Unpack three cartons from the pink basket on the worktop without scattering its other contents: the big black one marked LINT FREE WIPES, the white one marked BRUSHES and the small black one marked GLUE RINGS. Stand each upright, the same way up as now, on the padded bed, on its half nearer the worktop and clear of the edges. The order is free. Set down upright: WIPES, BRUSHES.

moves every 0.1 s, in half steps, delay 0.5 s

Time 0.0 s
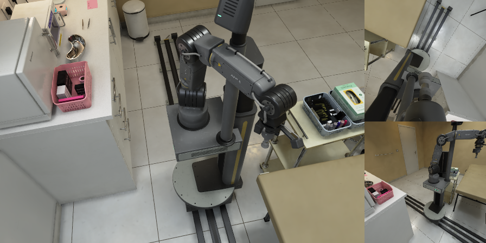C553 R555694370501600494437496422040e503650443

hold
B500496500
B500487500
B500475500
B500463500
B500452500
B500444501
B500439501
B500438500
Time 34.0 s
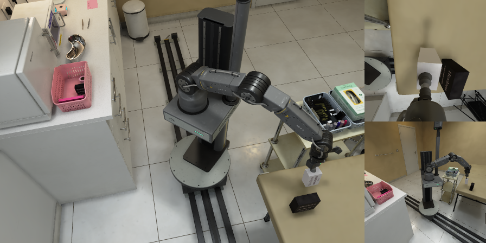C553 R631792395507599489547487413000e559702436

R500506500
hold
hold
R500508500
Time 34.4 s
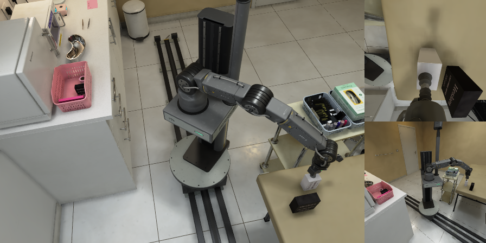C553 R633801393501600493548493412000e563714435

R500510500
hold
R500510500
hold
hold
R498510499500500500530
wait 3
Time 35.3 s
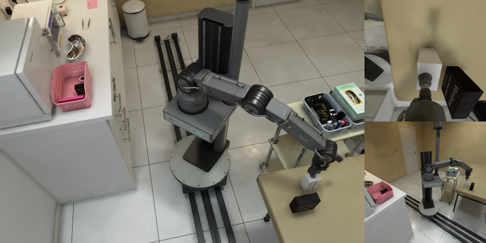C553 R633801393501600493548493413000e563715435

hold
hold
R500492500498500499500
R500472500499500497500
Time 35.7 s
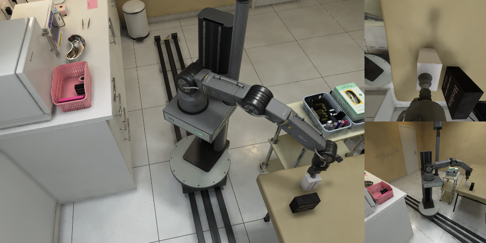C553 R633802393501600493548494413040e563715435

R488452498497500492500e472442492
R464438495493502483500
R433440494491506479500
R398458492488510485500
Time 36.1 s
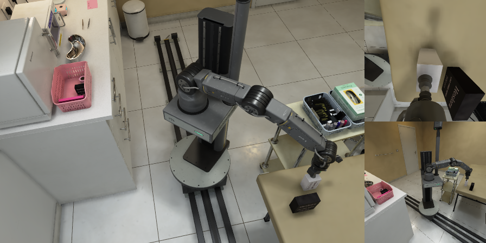C553 R633802393501600493548493413040e563715435

R379474490488512489500
R371478491489512492500
R371480491489514494500
R371480491489514494500
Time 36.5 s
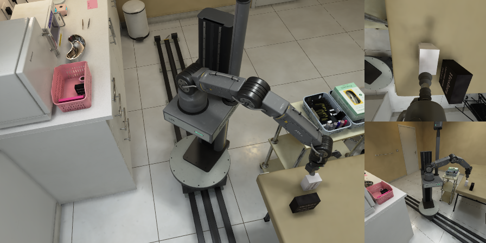C553 R628791393510599489546486412040e558702434

R370480493491514495500
R372478494490514497500
R372478494492514498500
R372476494494516499500
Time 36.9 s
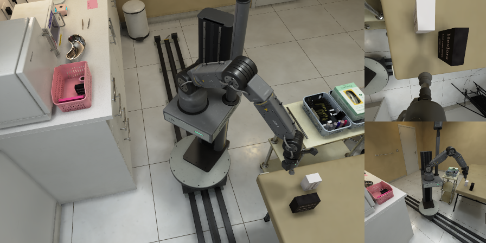C553 R601785390518596479536473411040e542679437

R372476494496516500500
R375474497496516500500
R375474497496518503500
R374472499500518504500
